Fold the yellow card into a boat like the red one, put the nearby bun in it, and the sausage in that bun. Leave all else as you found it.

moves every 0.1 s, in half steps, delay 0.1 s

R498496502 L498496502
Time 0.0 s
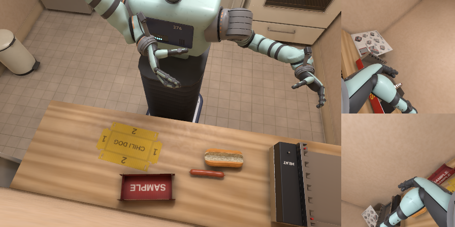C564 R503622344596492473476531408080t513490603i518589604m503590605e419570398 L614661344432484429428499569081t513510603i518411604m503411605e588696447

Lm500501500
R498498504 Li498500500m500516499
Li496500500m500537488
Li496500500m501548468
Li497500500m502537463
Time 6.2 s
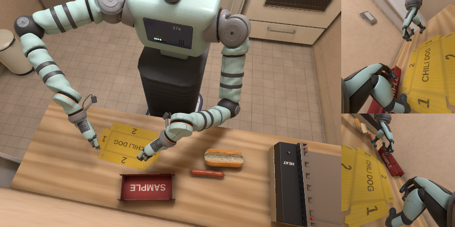C564 R423701315509598482545479413028t513511591i513568591m505537563e370638401 L475701301483598488582521554028t513488590i513432591m505463562e556699352

R502496502
hold
R502498504 L504498502
R495512509 L518512502
R488528513 L532528504
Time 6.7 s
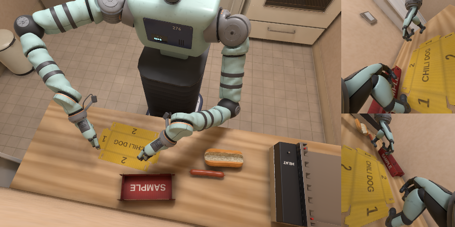C564 R423701316509598482545479413028t513511591i513568591m505537562e370637401 L476701302483598488582521554028t513488590i513432591m505463562e556699352

R491538511504500502500 L528538501502500496500
R495542506509500505500 L514542500507500491500
R500538502511500505500 L504540498507500489500
R502532500511500505500 L500532500507500489500
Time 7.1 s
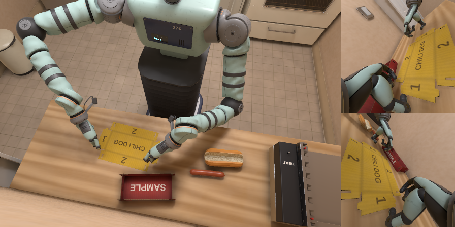C564 R421709317508599485546483413028t513511591i513568591m505537562e370641401 L481709302486599491582517554028t513488590i513432591m505463562e560701355

R502516500507500505500 L502516502
L502502502
R502500502 Lt500501500
L502500500500500500500
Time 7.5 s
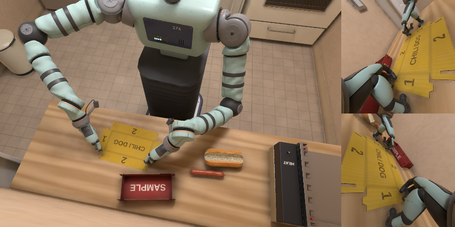C564 R420713317505599491546489412028t513511590i513568591m505537563e372642398 L481713302491599494583511555027t513488590i513432591m505463562e560701354

hold
R506500501502500500500 L496498502500500498500t500502500
R512498497504500502500t500499500 L490498503502500496500t500502501
R519498496 L485498504
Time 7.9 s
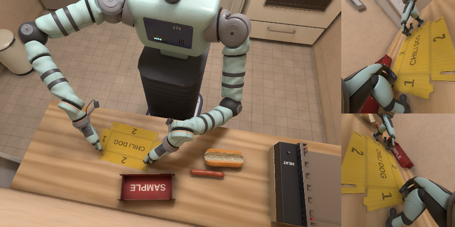C564 R421713317504600492546491412028t512511590i513568591m505537563e372642398 L480713302493600495583509555028t513489590i513432591m505463562e559700354

R519498496504500502500 L485498506502500496500
R514494498508502503500 L489496505505500493500t501501500
R510490499511502505500t504501500 L493492505507500489500
R511490513509500505500 L500490516507500493500t504499499
